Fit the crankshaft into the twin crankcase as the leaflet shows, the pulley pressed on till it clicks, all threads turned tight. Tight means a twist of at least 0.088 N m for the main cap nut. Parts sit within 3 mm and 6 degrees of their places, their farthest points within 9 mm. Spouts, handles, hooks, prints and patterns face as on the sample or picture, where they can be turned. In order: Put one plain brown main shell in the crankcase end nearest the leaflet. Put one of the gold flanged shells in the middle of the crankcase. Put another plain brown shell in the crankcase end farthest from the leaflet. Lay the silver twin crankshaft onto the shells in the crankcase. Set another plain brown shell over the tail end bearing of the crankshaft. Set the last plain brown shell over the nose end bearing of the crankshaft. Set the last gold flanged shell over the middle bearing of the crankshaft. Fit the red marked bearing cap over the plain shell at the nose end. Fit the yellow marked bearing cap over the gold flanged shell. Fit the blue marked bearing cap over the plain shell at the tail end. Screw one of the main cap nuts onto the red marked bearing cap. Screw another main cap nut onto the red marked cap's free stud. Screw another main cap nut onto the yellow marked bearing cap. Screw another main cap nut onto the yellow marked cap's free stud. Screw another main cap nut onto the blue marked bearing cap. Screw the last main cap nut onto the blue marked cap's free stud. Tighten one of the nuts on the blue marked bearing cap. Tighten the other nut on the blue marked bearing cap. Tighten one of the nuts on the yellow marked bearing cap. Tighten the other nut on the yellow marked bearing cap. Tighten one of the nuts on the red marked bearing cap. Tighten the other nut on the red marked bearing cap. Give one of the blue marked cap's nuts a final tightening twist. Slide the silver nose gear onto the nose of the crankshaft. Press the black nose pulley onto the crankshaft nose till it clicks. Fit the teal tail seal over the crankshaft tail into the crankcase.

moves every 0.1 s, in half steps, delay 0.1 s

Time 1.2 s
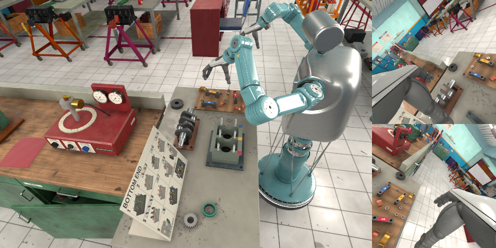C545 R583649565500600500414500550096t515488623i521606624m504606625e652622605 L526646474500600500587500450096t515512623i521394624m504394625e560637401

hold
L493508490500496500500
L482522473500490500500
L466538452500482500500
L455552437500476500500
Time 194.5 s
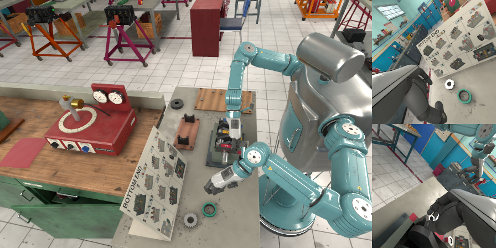C545 R542697412500600500488500401015t515530625i524558626m506560625e564631502 L518684347500600500597500526032t516485608i516421609m506456574e598651308

R509498483t500495499i500510500m500507500
R519500479t500496499
R516500471t500498499
R504500470i500502499
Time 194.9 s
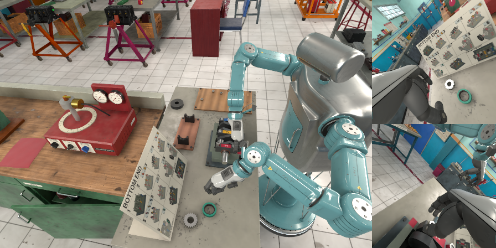C545 R544697408500600500488501401032t515521624i524568626m506567625e564631500 L518684347500600500597500526032t516485608i516421609m506456574e598651308

R497500480t500502499
hold
R498500500t499503500
Rt498502500
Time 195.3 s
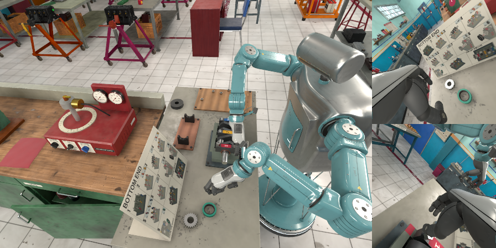C545 R544697405500600500488500401031t517522624i524569625m506568625e564631496 L518684347500600500597500526032t516485608i516421609m506456574e598651308

R498500498
R486500495t498502500
R473502492t497502500
R468502502e496514496
R469502516t493499501e496510506
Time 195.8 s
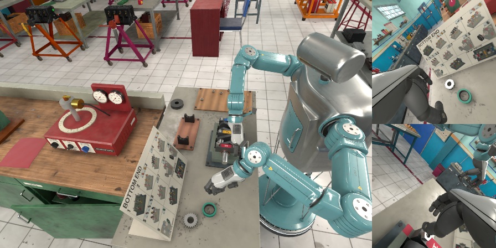C545 R542697404500600500488500401027t519526624i524569625m506568625e563633494 L518684347500600500597500526032t516485608i516421609m506456574e598651308

R482502529t495495501e497506520
R500502532t497493501e500498528
R518502527t500494501e502488526
R527502516e505484520
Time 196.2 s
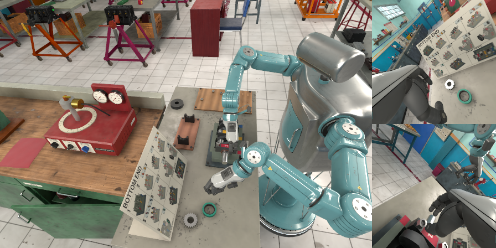C545 R538697408500600500488500401028t511526624i524569625m506568625e563634498 L518684347500600500597500526032t516485608i516421609m506456574e598651308

R530500500t503498500e504486506
R525500486t503499500e503488488
R514500473t503501500e502492478
R500500468t502502500
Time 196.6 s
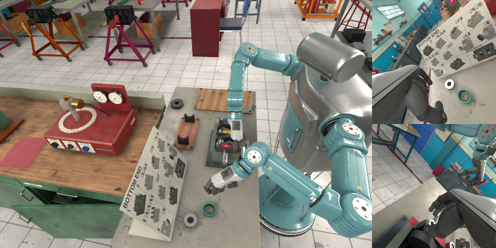C545 R544697409500600500488500401033t513520625i524569625m506568625e564631500 L518684347500600500597500526032t516485608i516421609m506456574e598651308

R486500473t501504500
R473500484t499505499
R466500500t497505499
R467502516t494502499
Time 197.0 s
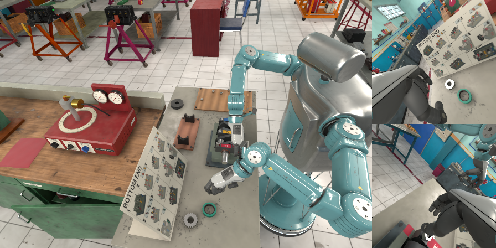C545 R542697404501600500488500401030t521523625i524569625m506568625e563632494 L518684347500600500597500526032t516485608i516421609m506456574e598651308

R480504530t493497500
R497504536t495494501
R514504531t498492501
R527502518t501493501e506482522
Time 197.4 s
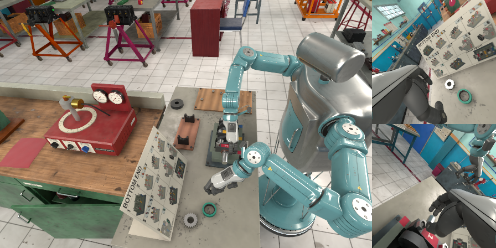C545 R538697408500600500488500401025t512528623i524569625m506568625e563634498 L518684347500600500597500526032t516485608i516421609m506456574e598651308

R532500500t502495501e506480502
R527500486t503498501e505482488
R514502475t503500501e503492480
R500500470t503502500
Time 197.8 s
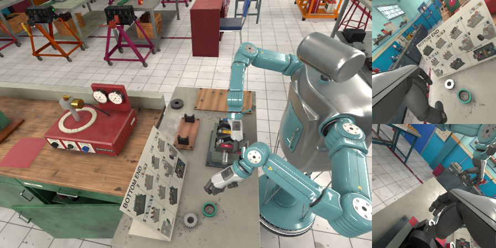C545 R544698409500600500488500401034t513519625i524569625m506568625e564631499 L518684347500600500597500526032t516485608i516421609m506456574e598651308

R484500473t502504500
R473500482t500506499
R466500500t497506499
R467502516t493503499
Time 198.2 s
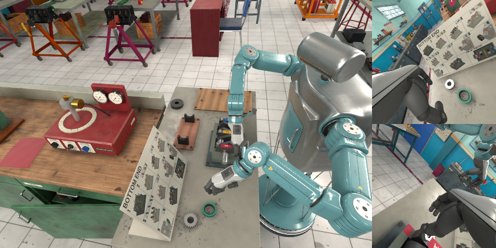C545 R542698404501600500488500401031t521522625i524569625m506568625e563633494 L518684347500600500597500526032t516485608i516421609m506456574e598651308

R480504532t492498500
R497504536t494494501
R516504531t498492501
R527502518t500493501e506482522
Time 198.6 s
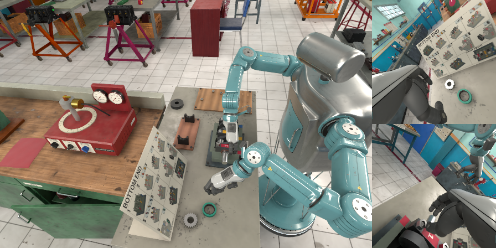C545 R538698408500600500488500401025t512528623i524569625m506568625e563635498 L518684347500600500597500526032t516485608i516421609m506456574e598651308

R530500500t502495501e506480502
R527500486t503498501e505482488
R516502475t504501500e503492480
R500500468e498506474
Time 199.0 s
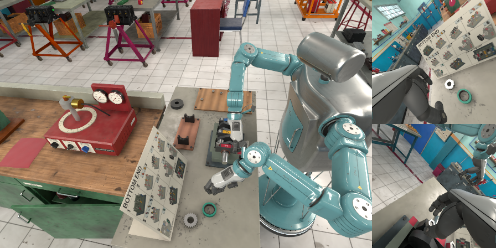C545 R544698409500600500488500401034t512519625i524569625m506568625e564631499 L518684347500600500597500526032t516485608i516421609m506456574e598651308

R484500473t502504500e494514476
R473500484t500505500e495518480
R466502500t497505499e496516496
R465502517t494503499
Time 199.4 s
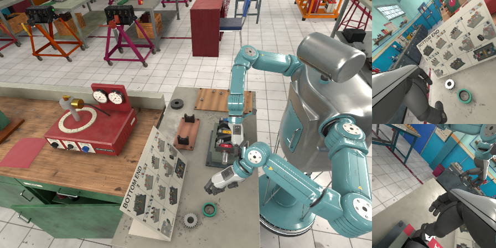C545 R542698404501600500488500401031t521522625i524569625m506568625e563633494 L518684347500600500597500526032t516485608i516421609m506456574e598651308

R478504532t493498500
R497504536t494494501
R516504531t497492501
R527502518t500493501
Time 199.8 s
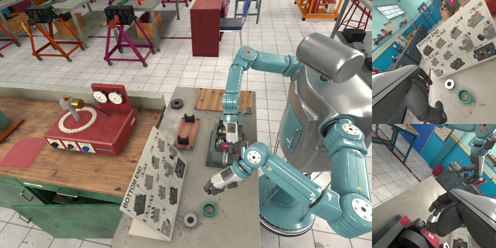C545 R538698408500600500488500401025t513529623i524569625m506568625e563634498 L518684347500600500597500526032t516485608i516421609m506456574e598651308

R530500500t502495501
R527500486t503497501
R516500475t504500500
R502500468t504503500e500500470
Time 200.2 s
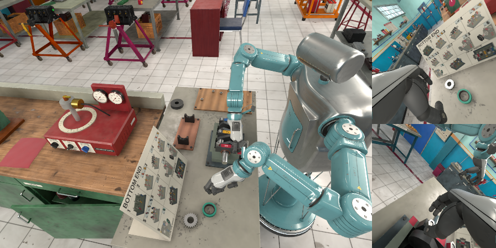C545 R544698409500600500488500401035t512519625i524569625m506568625e563632500 L518684347500600500597500526032t516485608i516421609m506456574e598651308

R484500473t502504500e496508472
R471500482t500507499e497516484
R464500499t497507499e494522494
R463500513t493504499e494518504
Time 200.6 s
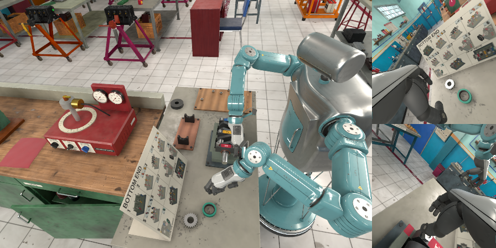C545 R542698403501600500488500401032t521522625i524569625m506568625e563633494 L518684347500600500597500526032t516485608i516421609m506456574e598651308

R473494516t492499500e499504508
R491484511t494496501
R500478504t498497501
R504482502t501499500
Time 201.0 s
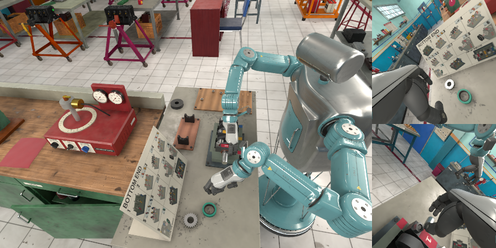C545 R537696405500600500488500401027t514526624i524569625m506568625e563634495 L518684347500600500597500526032t516485608i516421609m506456574e598651308

R500490502t502500500
hold
hold
hold
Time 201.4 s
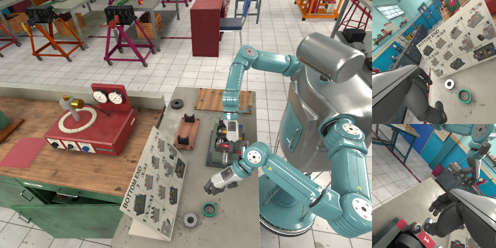C545 R538694406500600500488500401028t515525624i524569625m506568625e563633496 L518684347500600500597500526032t516485608i516421609m506456574e598651308

R500500500
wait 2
R503488520500496500500t500501500i500501500m500499500
R505476546500492500500t501505499i499499500m500497499
R510470578500486500500t500501500i500501500m500499500
R513474601500480500500t500504499i500498500m500498499e515500595
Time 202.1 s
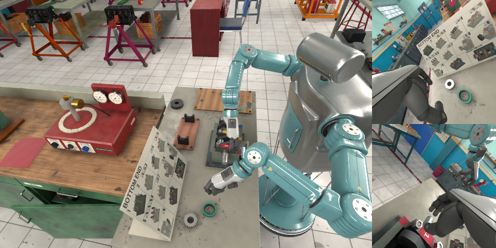C545 R538691410500600500491500400027t515526624i524569625m506567625e563632500 L518684347500600500597500526032t516485608i516421609m506456574e598651308

R516484617500478500500t500498501m500501501e520506607
R517494623500476498500i500499500e526518608
R517502625500476498500e529528600
R517508625502476498500t500499500m500501500e535532594
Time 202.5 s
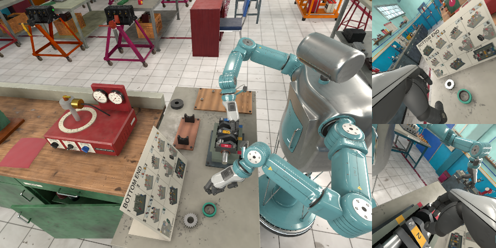C545 R541688434499600500506500400026t515527624i524567625m506567625e567634522 L518684347500600500597500526032t516485608i516421609m506456574e598651308

R517514625502476498500e540532587
R517518625502476498500e546528581
R515520625502476500500e550530575
R515522623500476500500e551530566
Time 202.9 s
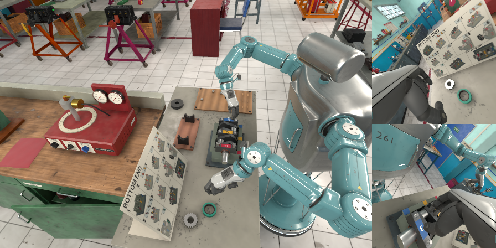C545 R545690460500600500523500403027t515526624i524568625m506568625e576640542 L518685347500600500597500526032t516485608i516421609m506456574e598651308

R517526623500476498500e552524558
R517528623502476498500
R515530623502476498500
R515532623502476498500
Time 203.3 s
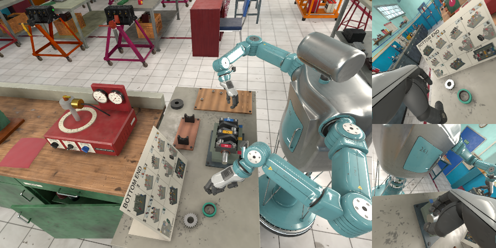C545 R548695486499600499539499408027t515526624i524568625m506568625e588646555 L518684347500600500597500526032t516485608i516421609m506456574e598650308

R515534621502478500500
R515534621502478500500e540514527
R517536621502476498500e536508521
R515538619502476498500e529508516
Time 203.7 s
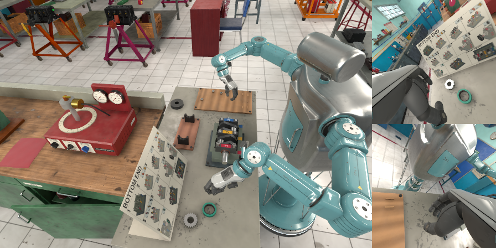C545 R551702512499600499554500416027t515526624i524568625m506568625e597651562 L518684347500600500597500526032t516485608i516421609m506456574e598651308

R515542619502478500500
R515544619502478500500
R515546619502478500500
R515548617502478500500
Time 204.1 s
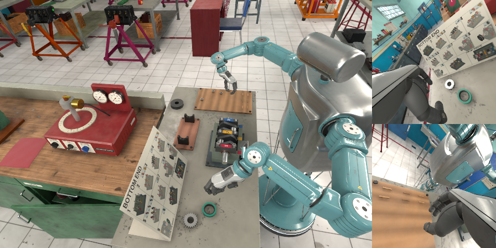C545 R554709534500600499566500424027t515526624i524568625m506568625e603653565 L518684347500600500597500526032t516485608i516421609m506456574e598650308

R514550613502478500500
R513550603502480500500e488514495
R512544579502484498500e483508491
R506534554502490500500
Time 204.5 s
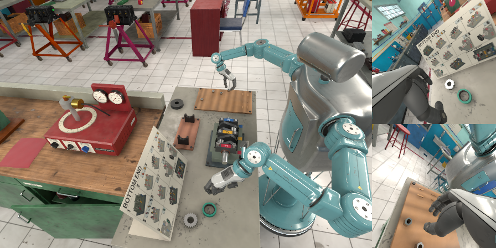C545 R558720561500600499577500437027t515526624i524568625m506568625e603657565 L518684347500600500597500526032t516485608i516421609m506456574e598651308

R502518528502494500500
hold
hold
R500500500
